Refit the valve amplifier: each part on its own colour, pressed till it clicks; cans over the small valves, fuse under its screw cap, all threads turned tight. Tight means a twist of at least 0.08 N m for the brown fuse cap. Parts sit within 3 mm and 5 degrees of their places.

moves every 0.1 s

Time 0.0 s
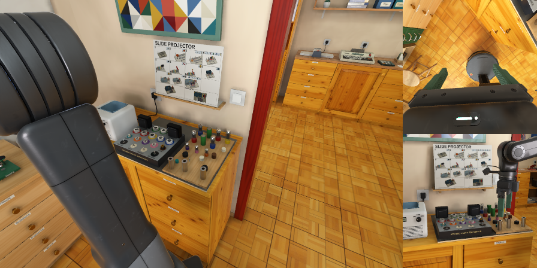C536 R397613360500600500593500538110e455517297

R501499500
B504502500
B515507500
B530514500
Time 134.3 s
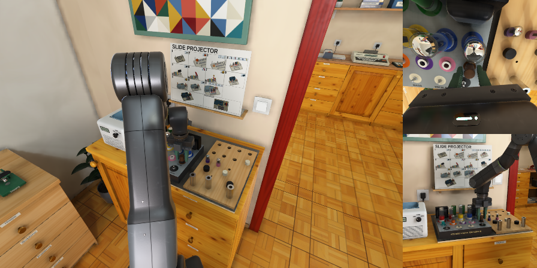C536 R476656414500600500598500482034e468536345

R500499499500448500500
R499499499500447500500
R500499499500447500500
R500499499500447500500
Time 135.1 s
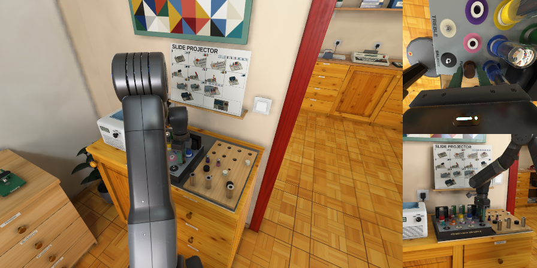C536 R476656414500600500517500598034e469536345

R500499498500448500500
R499499499500448500500
R499499500500447500500
R500499499500447500500
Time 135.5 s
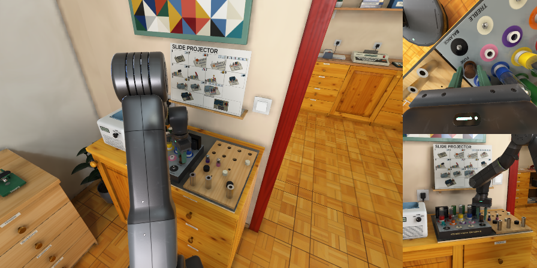C536 R476656414500600500442500582034e468536345

R500499499501447500500
R500499499501448500500
R500499499500449500500
R500500499500465500500
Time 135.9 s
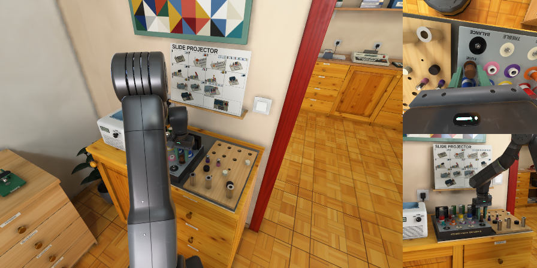C536 R476656414500600500401500517034e468536345

R500500499500486500500
hold
hold
R500499499500500500467
hold
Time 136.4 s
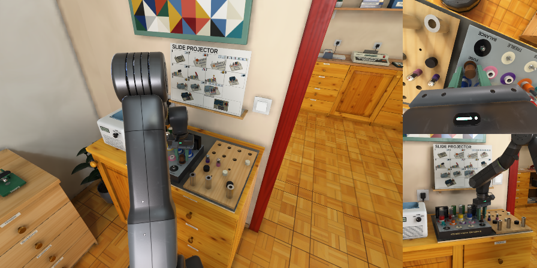C536 R476656414500600500400500504034e468536345

hold
hold
hold
hold
R500499498500508500500
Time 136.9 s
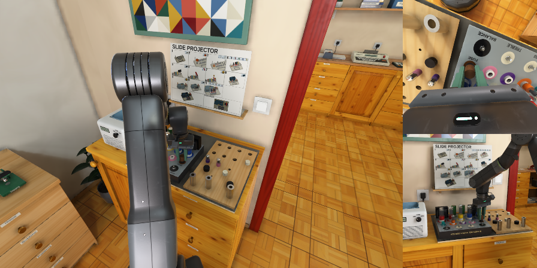C536 R476656414500600500400500504023e469536345

R500499498500527500500
R500499498500543500500
R500499498500549500500
R500499498500550499500
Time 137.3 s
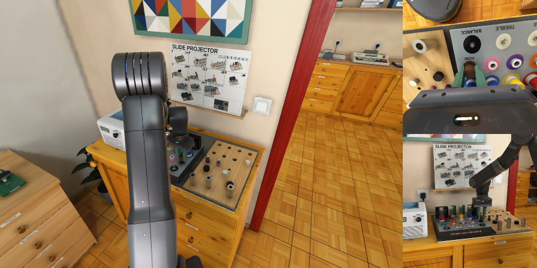C536 R476656413500600500417500555023e468536345

R500499498500550499500
R500499498500550500500
R500499499500549500500
R500499499500549500500
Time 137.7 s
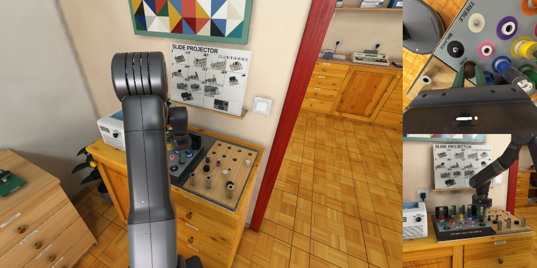C536 R476656414500600500476500597023e468536345

R500499499500550500500
R500499499500550500500
R500499499500549500500
R500499499500549500500
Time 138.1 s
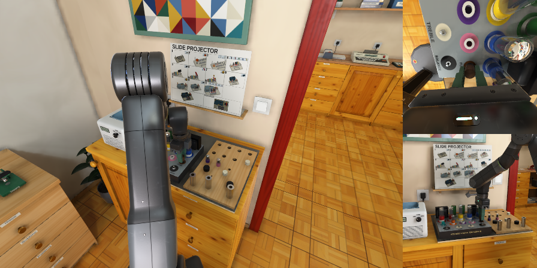C536 R476656414500600500548500588023e468536345

R500499499500550500500
R500499499500550500500
R500499499500549500500
R500499499500549500500
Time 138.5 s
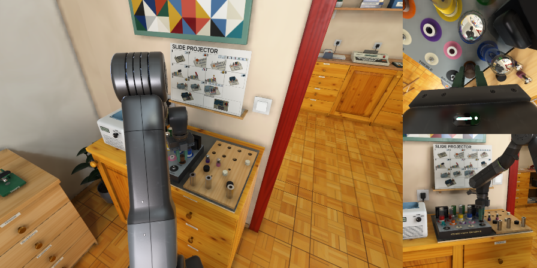C536 R476657414500600500595500532023e468536345

R500499499500549500500
R500499499500549500500
R500499499500550500500
R500499499500550500500
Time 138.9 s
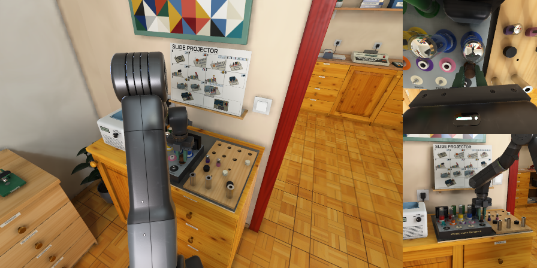C536 R476657414500600500591500459023e468536345

R500499499500549500500
R501499499500549500500
R501499499500549500500
R501499499500550500500
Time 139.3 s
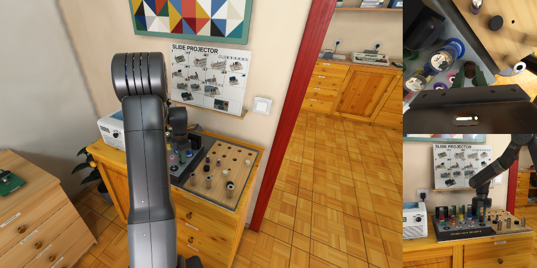C536 R476657414500600500540500408023e468536345

R500499499500550500500
R500499499500550500500
R500500499500550500500
R500500499501545500500
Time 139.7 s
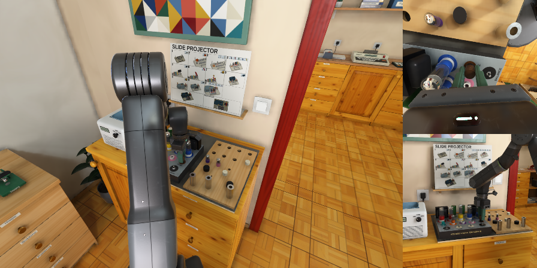C536 R476657414500600500468500405024e468536345

R500499499500486500500
hold
R500499499500485500500
hold
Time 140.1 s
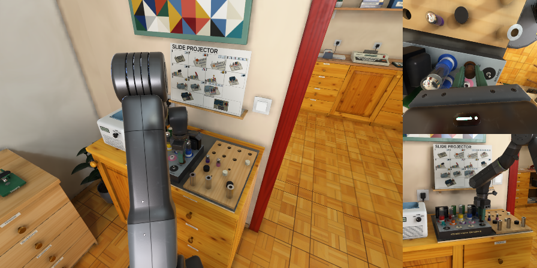C536 R476657414500600500480500402023e468536345

hold
R499499499500507500500
R499499499500514500500
R499499499500516500500
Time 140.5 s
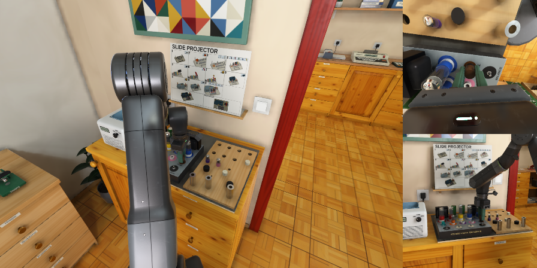C536 R476657414500600500470500404023e468536345

R499499499500517500500
R499499499500517500500
R499499499500516500500
R499499499500510500500
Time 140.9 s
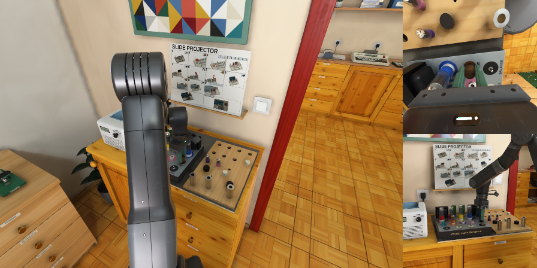C536 R476657414500600500449500414023e468536345

R500499499500504500500
hold
hold
R500499499500501500510
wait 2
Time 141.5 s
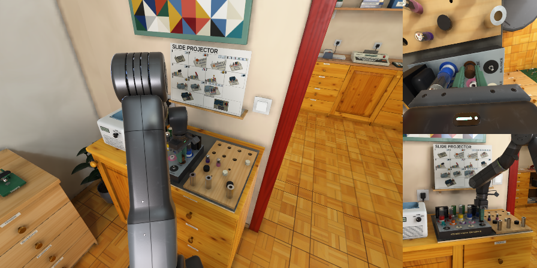C536 R476657414500600500446500416028e468536345

hold
hold
hold
R500496499
R500488499
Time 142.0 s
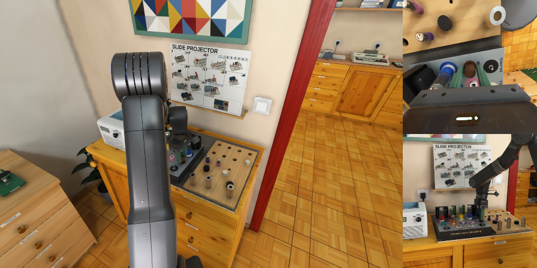C536 R476656414500600500445500416033e468536345

R500483498
R500481499
R500482500
R501482500
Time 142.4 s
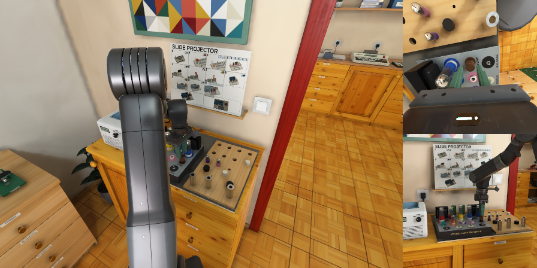C536 R476648414500600500445500416033e469533341

R503481499500499500500
R504482500
R504482501500498500500
R505483501500497500500
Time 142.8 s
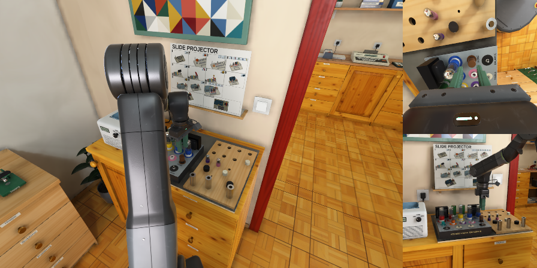C536 R478640414500600500447500415033e470531338

R508484501500495500500
R510485502500492500500
R512487503500487500500
R514491503500481500500
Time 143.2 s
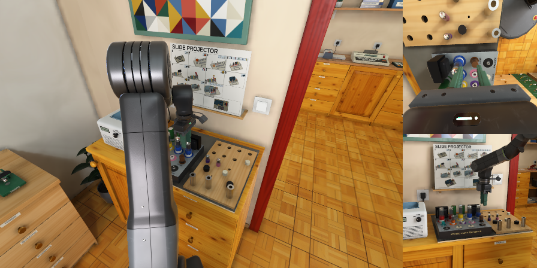C536 R482635415500600500458500409033e472529336

R515495504500475500500
R516498505500471500500
R516500505500469500500
R516503504500467500500
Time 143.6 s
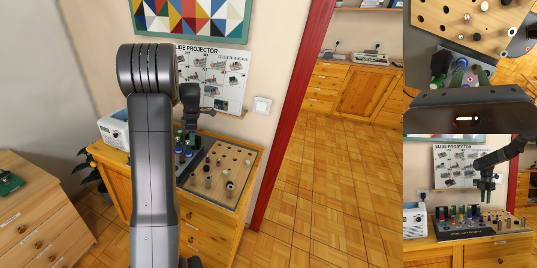C536 R490634418500600500505500400033e475531338

R516505504500466500500
R516506504500467500500
R515506504501469500500
R514507504501472500500
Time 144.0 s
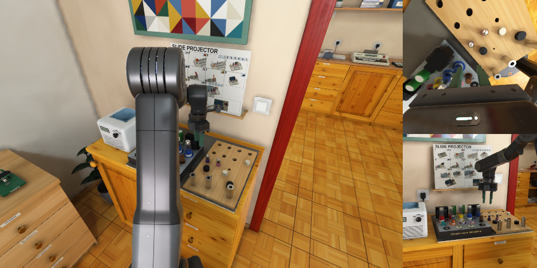C536 R497637420500600500551500414033e478533341

R514509503500475500500
R513510503500478500500
R512511503500483500500
R511511503500487499500
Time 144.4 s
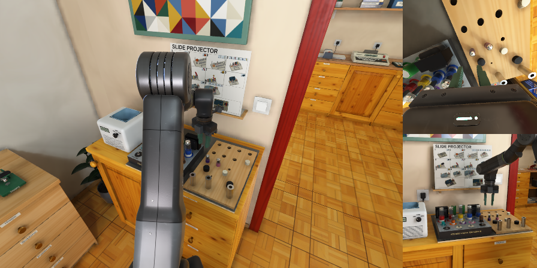C536 R502642422500600499574500433033e481536345

R510512502500491499500
R508514501500494500500
R507515501
R505516501501498500500
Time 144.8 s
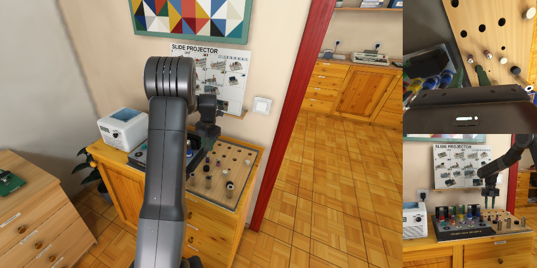C536 R506648424500600499579500439033e483539349

R503517500
R501516499
R500512499
hold
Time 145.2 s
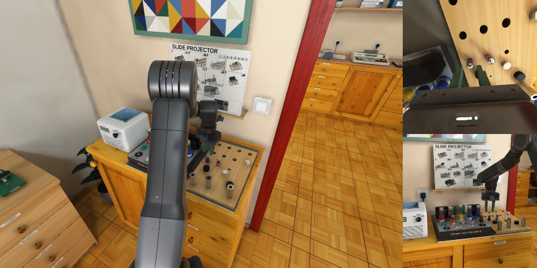C536 R507655424500600500580500440033e483542352

hold
R499499498
hold
R499504499
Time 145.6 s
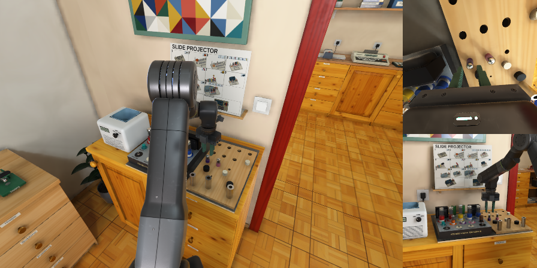C536 R507655424500600500580500440033e483542352

R500511498
R500518498500501500500
R500522498
R499521499
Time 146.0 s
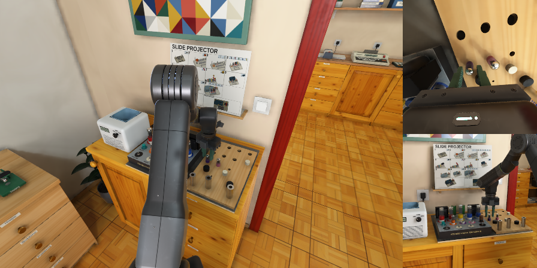C536 R507664423500600500579500439033e484545355

R499515499
R499508499
R500502499
hold
hold
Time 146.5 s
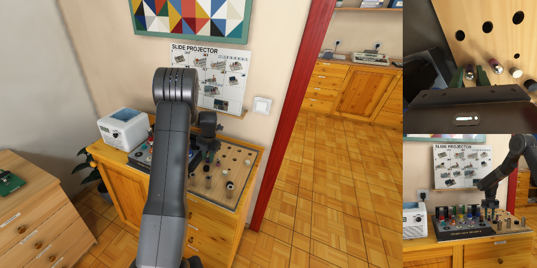C536 R507667423500600500579500439033e484547358

hold
R499499499500500500467
hold
hold
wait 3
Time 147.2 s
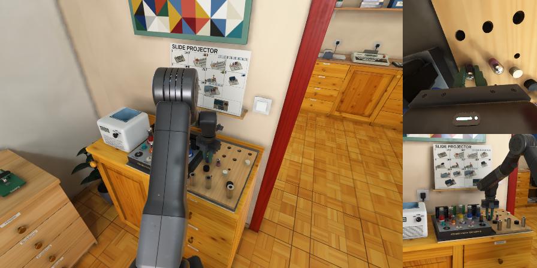C536 R507667423500600500579500439020e484547358

R500494499
R500485499
R500475499
R499466499
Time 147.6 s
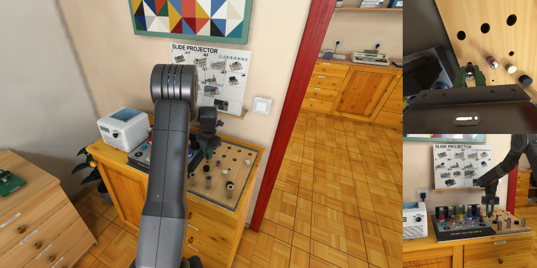C536 R507660423500600500579500439020e484544355

R499458499
R498452498
R494450499
R487450500
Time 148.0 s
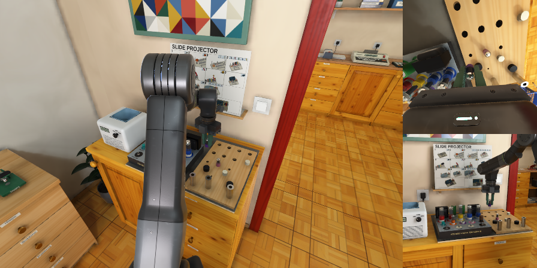C536 R506642424500600500579500439020e482537346

R478455500
R469462501
R460471501
R454479501
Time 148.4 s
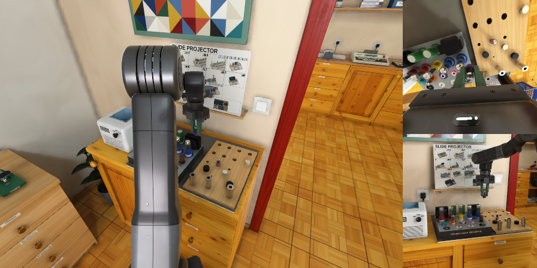C536 R493625424500600500579500439020e476532340

R451487501
R450494502500500500500
R450501502
R450507502
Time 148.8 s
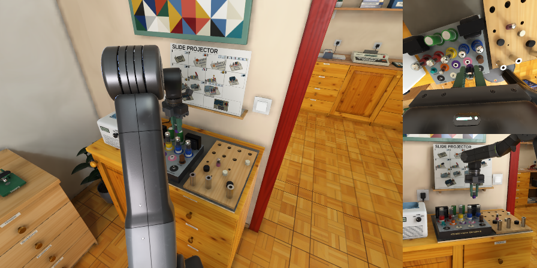C536 R469623426501600500579499439020e468532339

R453515502
R458524501
R467532500
R479537500
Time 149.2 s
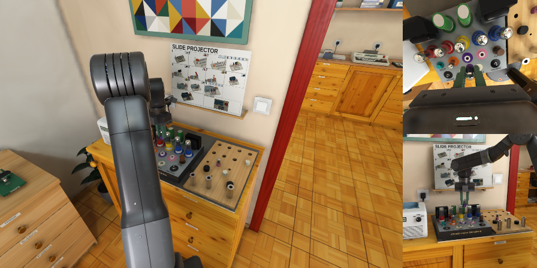C536 R454632427501600500579499439020e460535343

R489535500
R496528499
R499518498
hold
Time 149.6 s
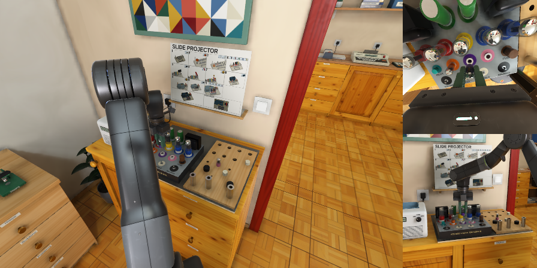C536 R451645427500600500579500439020e457539347

hold
hold
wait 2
R500504500
R500510500
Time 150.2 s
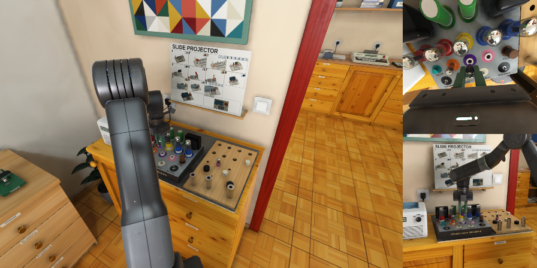C536 R450646427500600500579500439020e457540348

R500515499
R500516498
R500513499
R500508499
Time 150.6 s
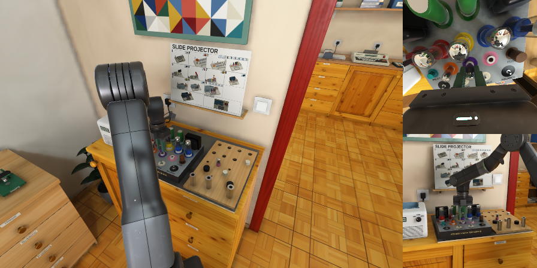C536 R450653427500600500579500439020e456542350

R500506499
R500506499
R500506499
R500508499
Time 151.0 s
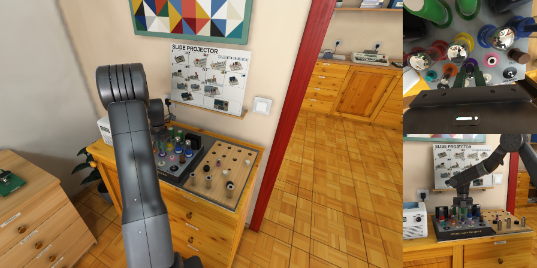C536 R450654427500600500579500439020e456543351

R500510499
R500511499
R500509499
hold
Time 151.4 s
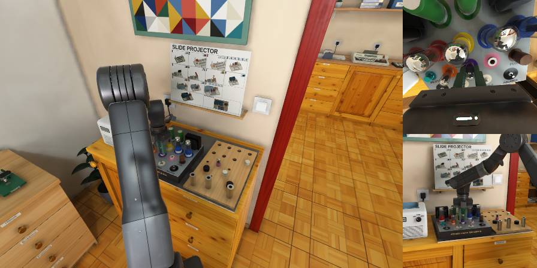C536 R450656428500600500579500439020e455544352

hold
R500504499
R500499499
hold
R500498499
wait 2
R500498499500500500512
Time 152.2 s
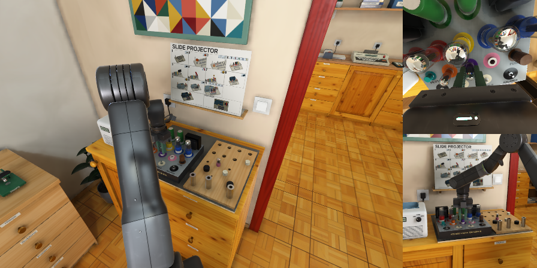C536 R451656427500600500579500439020e456543351

hold
hold
hold
R500499499
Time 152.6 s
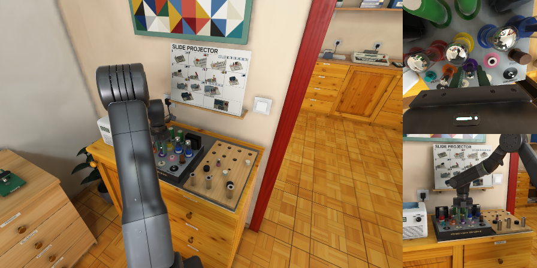C536 R450655427500600500579500439032e456543351

hold
R500494499
R500482499
R504470498
R509461498
